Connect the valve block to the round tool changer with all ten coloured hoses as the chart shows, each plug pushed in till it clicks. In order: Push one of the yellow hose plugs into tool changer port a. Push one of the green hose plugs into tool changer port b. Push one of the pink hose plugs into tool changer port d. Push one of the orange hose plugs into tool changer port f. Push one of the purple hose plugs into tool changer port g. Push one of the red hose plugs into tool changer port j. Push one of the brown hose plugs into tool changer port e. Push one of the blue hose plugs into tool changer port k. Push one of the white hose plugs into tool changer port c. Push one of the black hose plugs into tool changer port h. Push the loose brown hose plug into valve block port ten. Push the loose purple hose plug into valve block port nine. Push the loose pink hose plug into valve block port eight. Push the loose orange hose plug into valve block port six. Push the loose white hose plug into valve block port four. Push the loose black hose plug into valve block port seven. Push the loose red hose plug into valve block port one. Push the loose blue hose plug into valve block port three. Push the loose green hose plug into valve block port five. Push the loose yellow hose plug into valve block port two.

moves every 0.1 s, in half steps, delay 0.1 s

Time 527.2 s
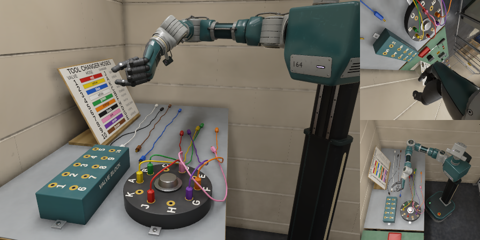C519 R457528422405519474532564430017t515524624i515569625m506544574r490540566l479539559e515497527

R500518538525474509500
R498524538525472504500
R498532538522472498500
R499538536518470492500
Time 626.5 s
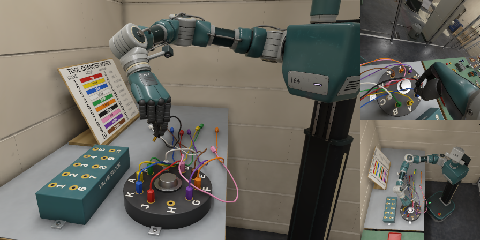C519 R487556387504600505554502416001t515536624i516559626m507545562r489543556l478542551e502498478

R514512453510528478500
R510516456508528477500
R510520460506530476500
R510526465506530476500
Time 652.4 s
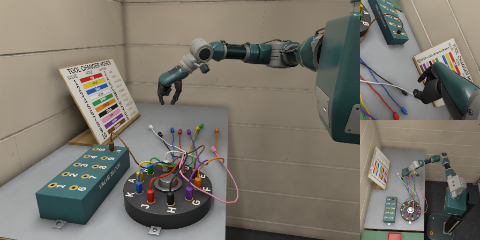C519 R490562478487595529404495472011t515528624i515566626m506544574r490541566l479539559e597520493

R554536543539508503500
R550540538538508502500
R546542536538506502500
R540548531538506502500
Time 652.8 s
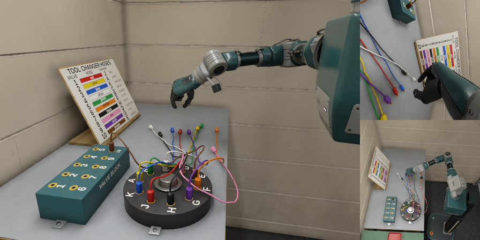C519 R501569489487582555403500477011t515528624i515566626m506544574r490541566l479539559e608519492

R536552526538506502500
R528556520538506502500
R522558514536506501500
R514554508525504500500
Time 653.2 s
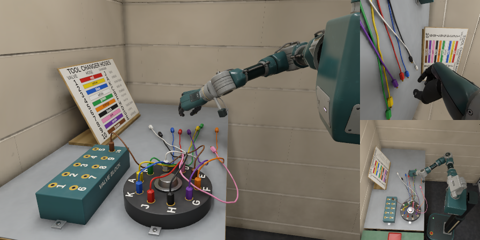C519 R509582496490562578402505483011t515528624i515566626m506544574r490541566l479539559e610523492

R510546503513502500500e488514500
R506528501
hold
hold
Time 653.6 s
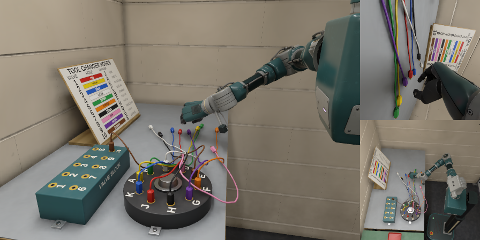C519 R510589497490557582401506484011t515528624i515566626m506544574r490541566l479539559e608525492

hold
hold
R501502498502496501500
R501506498503492499500
R504516497501490498500
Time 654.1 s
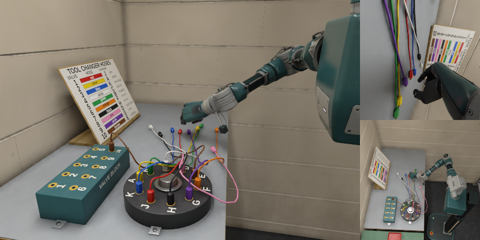C519 R510589497489557582402506482011t515528624i515566626m506544574r490541566l479539559e608525492

R504524497500490500500
R503532499
R501536498
R501534498
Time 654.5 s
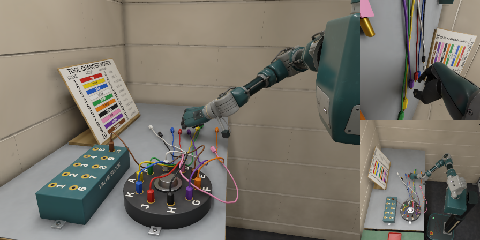C519 R510596497485556581403507477011t515528624i515566626m506544574r490541566l479539559e608527491

R502530496
R502518496
hold
hold
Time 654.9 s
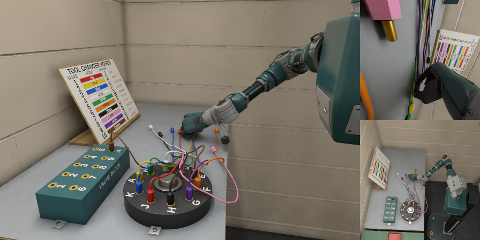C519 R510600497484556581403506477011t515528624i515565626m506544574r490541566l479539559e607529491

hold
Rt500504500i501494500
hold
Rt500504500i501493499
Rt500504500i501491499
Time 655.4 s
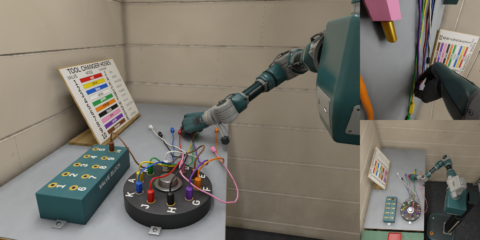C519 R510600497484556581403506477007t515532624i515564626m506544574r490541566l479539559e607529491

hold
Rt500501500i501495499
Rt501510497i503486495m500500499r500500499l500500499
Rt502521492i504476490m500500497r500500497l500500497
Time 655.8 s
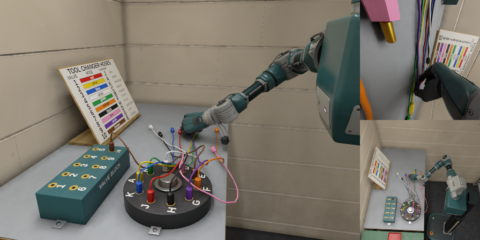C519 R509600497484556581403505477005t515533625i515562627m506544574r490541566l479539559e607529491

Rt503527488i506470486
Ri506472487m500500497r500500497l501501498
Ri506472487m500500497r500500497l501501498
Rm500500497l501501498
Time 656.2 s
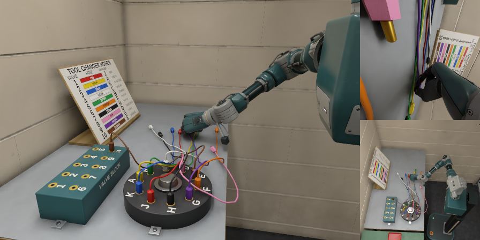C519 R509600497484556581403506477001t516536623i515560626m506544570r490541562l479540556e607529491

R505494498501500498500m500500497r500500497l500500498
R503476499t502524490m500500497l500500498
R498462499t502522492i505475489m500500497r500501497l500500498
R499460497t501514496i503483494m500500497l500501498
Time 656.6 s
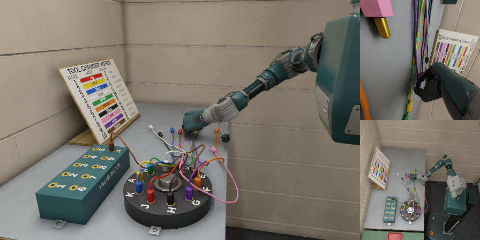C519 R510597497484556581403506477000t516537623i516557625m507544567r490541559l479541553e608528491

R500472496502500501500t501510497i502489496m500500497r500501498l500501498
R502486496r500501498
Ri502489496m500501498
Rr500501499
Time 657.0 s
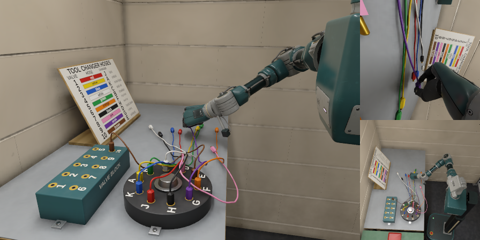C519 R510592497484555582403506477002t515535624i516558625m507544563r490542556l478542551e610526491

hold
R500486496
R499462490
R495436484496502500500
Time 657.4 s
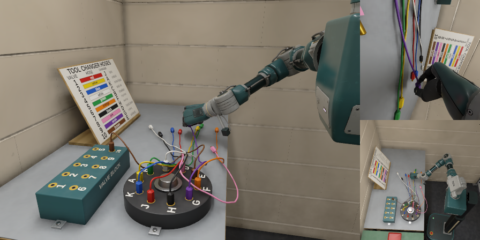C519 R510590497484555582403506477003t515534624i516559626m507545562r490543556l478542551e610525491

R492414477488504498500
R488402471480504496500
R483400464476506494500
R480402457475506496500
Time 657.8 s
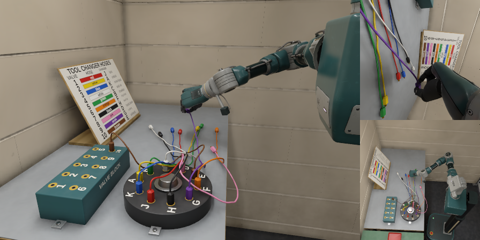C519 R508572491487564575402506479003t515534624i516559626m507545562r490543556l478542551e612520492

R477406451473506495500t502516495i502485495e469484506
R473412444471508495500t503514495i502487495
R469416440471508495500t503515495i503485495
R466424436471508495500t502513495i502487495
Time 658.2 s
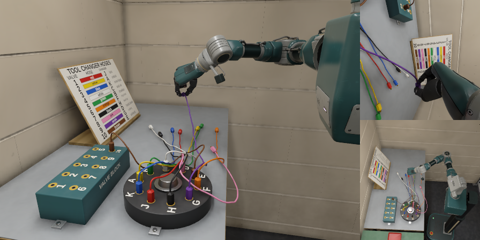C519 R502552480493579561402505483003t516534624i516559626m507545562r490543556l478542551e604517493

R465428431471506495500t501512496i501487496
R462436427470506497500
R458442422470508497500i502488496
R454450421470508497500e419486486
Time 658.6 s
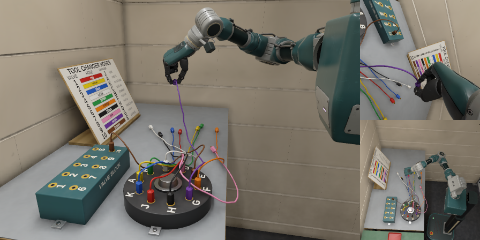C519 R494538464498591541401504486003t516534624i516559626m507545562r490543556l478542551e587516492

R451458419470508497500e420482479
R452468417467508498500
R448478415466508500500
R447490417466508500500
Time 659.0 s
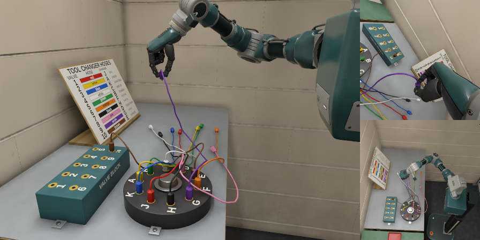C519 R482530443501599515400503492003t516534624i516559626m507545562r490543556l478542551e565514486

R446498416466508500500
R445510418465508501500
R444522422465510501500
R445534429465510501500t502514495i502486495e462536473
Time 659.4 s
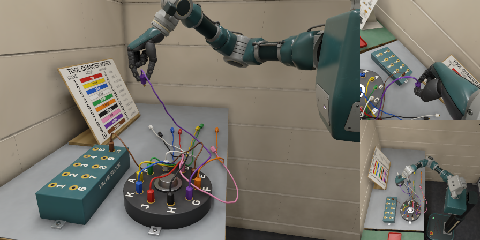C519 R471531427502600491400502497003t516534624i516559626m507545562r490543556l478542551e555516481

R447546435464508503500t502517494i503483494e470542475
R449558443464508503500t502520493i503481493e482552479
R451570453464508503500t503522492i504478491
R454580464466508504500t503524490i505476489
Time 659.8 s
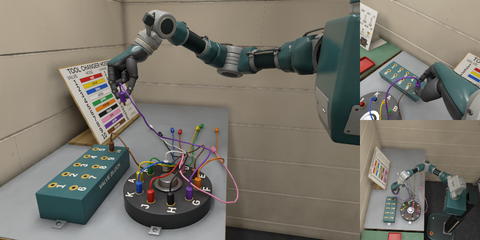C519 R457544412500592462400501503002t516535624i516559626m507545562r490543556l478542551e547529474

R458590473468510505500t503526488i505473487
R461594483472508505500
R467596494480504503500
R476584498489502503500
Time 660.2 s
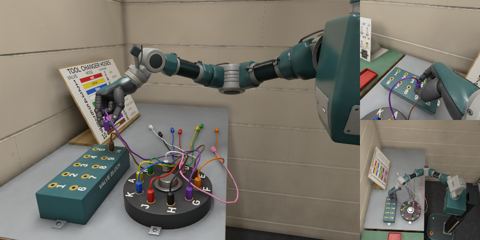C519 R448564408496583444400500508002t516535623i517559626m507545562r490543556l478542551e548543469

R484566500
R490540501
R496516500t503523491i503476489
Rt502515495i501484494
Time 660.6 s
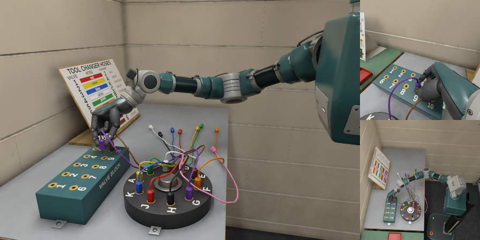C519 R445573408495582442400499508002t516535623i517559626m507545562r490543556l478542551e548548466

Rt501511497i501485495
hold
Rt501513496
hold
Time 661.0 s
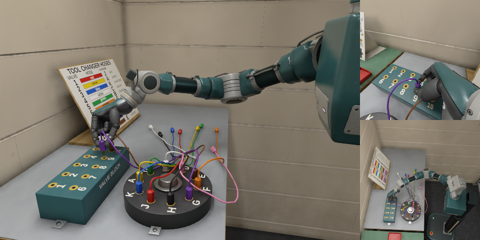C519 R445573408494582443400499508003t515533624i517558626m507545562r490543556l478542551e549548466

hold
R503502499498502504500
R503504499494502506500
R503504499492500507500
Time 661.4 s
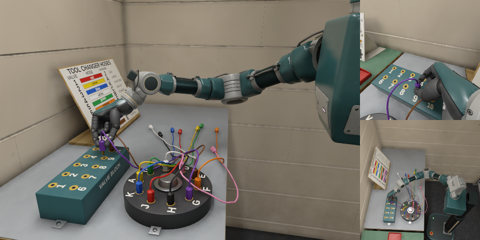C519 R445574408493581442400498509003t515534624i517558626m507545562r490543556l478542551e549548467

R501502498493498508500
R501504498
R502506496e501498503
R502508496
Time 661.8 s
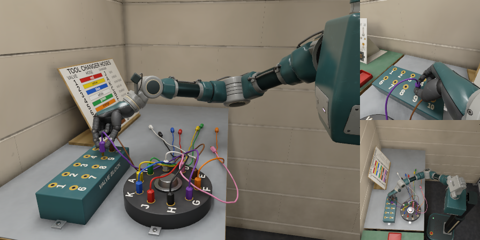C519 R445575408490578439401494509003t515534624i517558626m507545562r490543556l478542551e551551467

R501508498
R503512499
R504512497
R502508496
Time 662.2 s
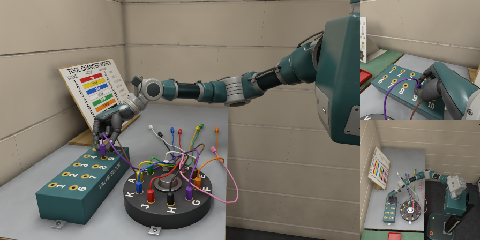C519 R445577408490578439401494509003t515534624i517558626m507545562r490543555l478542551e551551467

R501508498t501516495i502483494
Rt501519494i502480492
Rt501522492i503478490
Rt502525491i505475489
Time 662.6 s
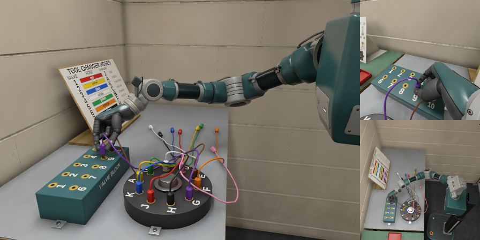C519 R445577408490578439401494509003t516534624i516558626m507545562r490543555l478542551e551551467

R502504496t503529488i506472486
R502496496
R502490496500500500500
R501484498t503526489i505474488
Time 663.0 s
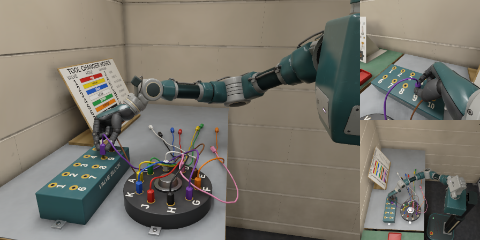C519 R445577408490578439401494509002t515534624i516557626m507545562r490543556l478542551e551551467

R504482497t502518494i503482493
Rt501514496i502486495
hold
hold
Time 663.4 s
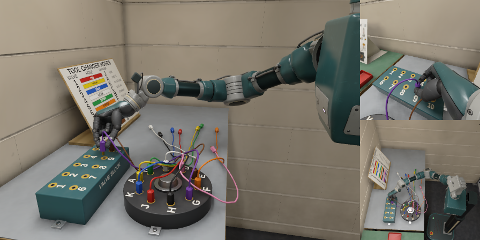C519 R445574408490578439401494509003t515533625i516558626m507545562r490543556l478542551e551550468

hold
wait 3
R502500496499500497500
R503500495498500495500
R503500495
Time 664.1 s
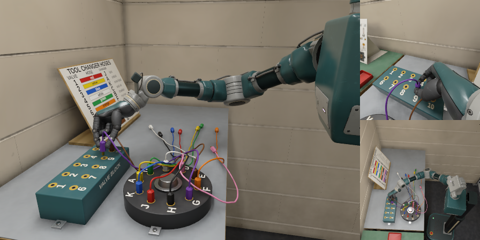C519 R445574408490578438401495509003t515533625i516558626m507545562r490543556l478542551e551550468

R502504496
R501508498
R502510496
R502510496
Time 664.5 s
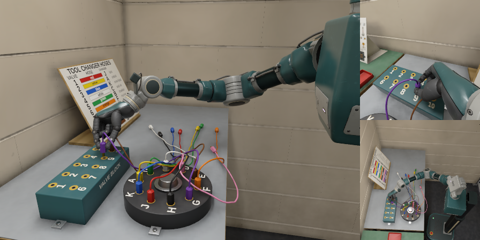C519 R446576408492578438400496509003t515533625i516558626m507545562r490543556l478542551e551551467

R502512496
hold
R501504498t502516495i503484494
Rt502519494i503481493
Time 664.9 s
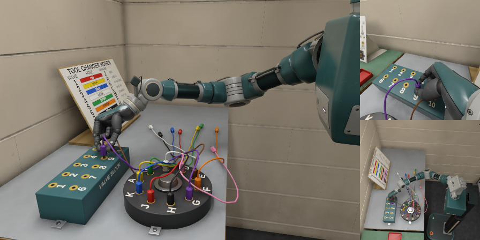C519 R446577408492578438400496509003t515533625i516558626m507545562r490543555l478542551e551551467

Rt503522492i504479491
Rt503526490i505475489
R501508498t503529488i505472487
R501512498t504530487i506471486
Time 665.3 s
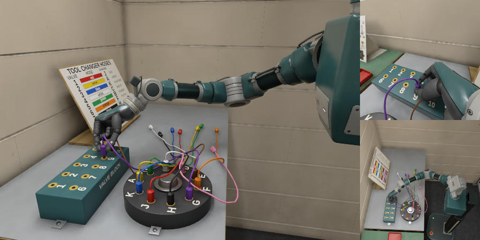C519 R446577408492578438400496509003t515534625i516557626m507545562r490543555l478542551e551551467

R502512496
R502512496
hold
hold
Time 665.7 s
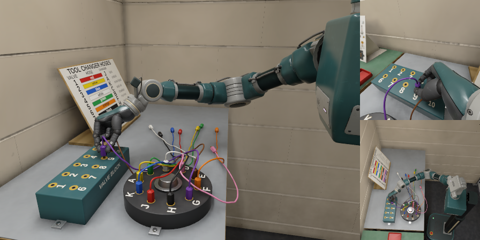C519 R446578408491578438400496509002t516534624i516557626m507545562r490543555l478542551e551551467

R504510497502502508500t503533485i506468483
R506512497502502517500t504535483i507466481
R508520498502500522500
R507528499502500522500i507465481
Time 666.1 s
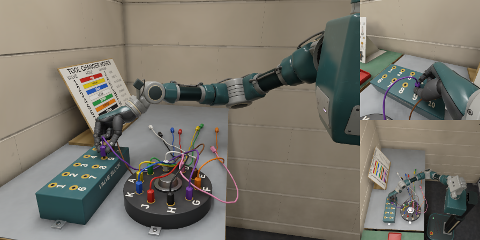C519 R446578408486578439401489510002t517534624i516557626m507545562r490543555l478542551e553553467

R505532498t503535483
R504534497501500503500
R503538499
R505540498
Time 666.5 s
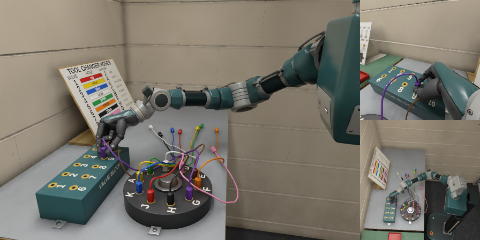C519 R446580408477576440403478509001t520536624i516558626m507545562r490543554l478542551e557556467

R505538498
hold
hold
R504518497499500497500t499533484
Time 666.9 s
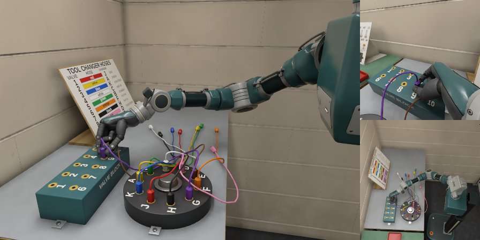C519 R446580409477576440403478509001t521536624i516558626m507545562r490543554l478542551e557556467

R502504496500500500500t497524490i505473487m500499503r499500503l500499501
R500500496t495506498i502492496m500497505r500499504l501499503
R502502496500502500500t494494500i499506499m500500507r500496508l501498507
R500500496506502494500t494492500i499508499m499500509r500497510l500499505
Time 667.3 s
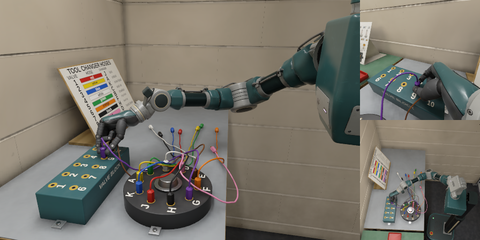C519 R446580409477577440403478509001t520535624i516559626m507544565r490543556l478541552e557556468

R499498493510502485500t494493500i499508500m499500507r500499509l500499503
R498496487514502478500t496494500i499504500r500501507l500500502
R498494487519502474500i500501500m500500502r500501507
R498492487517500477500t499498500i500499500l500500502
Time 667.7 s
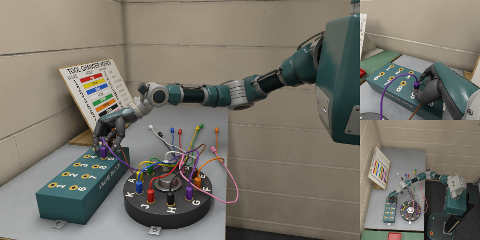C519 R446579409483583446401487510013t514527624i515567625m506544574r490539564l478539557e553553467

R498490487514500483500m500500501
Rt501500500r499502503l501500501
Rt502504500i500496500r500501500
Rt502505500m500500499r500500498
